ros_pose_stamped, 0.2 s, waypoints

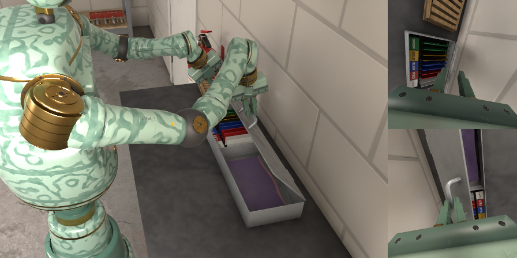R 567 23 200, 22 -1 -98, -98 2 -22, 10. L 537 225 190, 63 -1 -77, 77 0 63, 28. Base. Camera 154 -893 861, 20 78 -59, 97 -24 0
right_pose: {position: {x: 0.5667, y: 0.0230, z: 0.2003}, orientation: {x: -0.697, y: 0.708, z: -0.081, w: 0.077}}
right_gripper: {position: 0.0098}
left_pose: {position: {x: 0.5372, y: 0.2248, z: 0.1899}, orientation: {x: 0.667, y: 0.665, z: 0.233, w: 0.242}}
left_gripper: {position: 0.0278}
base: {forward: 0.0000, left: 0.0000, turn_left: 0.000}

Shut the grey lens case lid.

right_pose: {position: {x: 0.5666, y: 0.0234, z: 0.2009}, orientation: {x: -0.698, y: 0.707, z: -0.080, w: 0.077}}
right_gripper: {position: 0.0073}
left_pose: {position: {x: 0.5353, y: 0.2249, z: 0.1920}, orientation: {x: 0.667, y: 0.665, z: 0.233, w: 0.243}}
base: {forward: 0.0000, left: -0.0001, turn_left: 0.000}
